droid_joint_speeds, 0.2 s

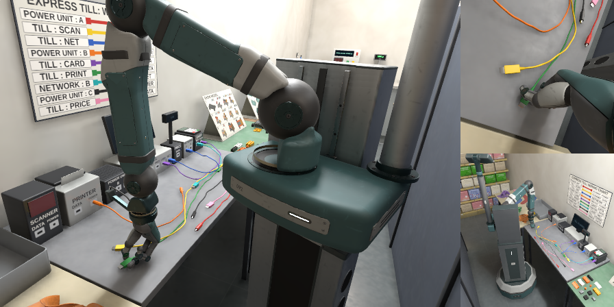R joints 56 55 129 -4 118, 269 -269 807, 60 7 -80, -79 -9 -60, 0, tips 54 52 112, 20 45 120, 6 37 70. Torso joints 752. Base. Camera 522 288 1343, -68 -64 -36, -70 72 5

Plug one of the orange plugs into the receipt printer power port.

[0.00, 0.00, -0.02, 0.01, 0.00, 1.00, 0.001, 0.011, -0.007, 0.002, -0.006, -0.007, 0.000, 0.000, 0.000, 0.000, 0.000, 0.000, 0.00]
